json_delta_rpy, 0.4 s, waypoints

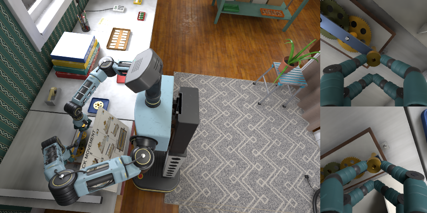R 508 -26 92, 0 0 -100, -45 -89 0, 18, tips 19 -17 130, 19 17 131, -19 6 127, -19 -4 127. L 536 180 93, 0 0 -100, -59 80 0, 18, tips 18 17 131, 19 -17 131, -19 -6 127, -19 4 127. Base. Camera 59 430 1166, -1 -53 -85, -99 -9 7

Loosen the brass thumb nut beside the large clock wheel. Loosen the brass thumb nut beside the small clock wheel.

{"right": {"position": {"x": 1.1, "y": -19.3, "z": 1.2}, "rotation": {"roll": 0.0, "pitch": 0.0, "yaw": 64.9}, "grip": 0.02, "thumb": {"thumb_x": 0.0, "thumb_y": 20.0, "thumb_z": -9.0}, "index": {"index_x": 0.0, "index_y": -32.0, "index_z": -17.0}, "middle": {"middle_x": 0.0, "middle_y": -18.0, "middle_z": -11.0}, "ring": {"ring_x": 0.0, "ring_y": 18.0, "ring_z": -11.0}}, "left": {"position": {"x": -18.3, "y": 6.9, "z": 0.0}, "rotation": {"roll": -0.3, "pitch": -0.1, "yaw": 64.4}, "grip": 0.03, "thumb": {"thumb_x": 0.3, "thumb_y": -17.0, "thumb_z": -7.0}, "index": {"index_x": 0.0, "index_y": 25.0, "index_z": -12.0}, "middle": {"middle_x": 0.0, "middle_y": 13.0, "middle_z": -7.0}, "ring": {"ring_x": 0.0, "ring_y": -12.0, "ring_z": -7.0}}, "base": {"forward": 0.2, "left": 0.0, "turn_left": 0.0}}
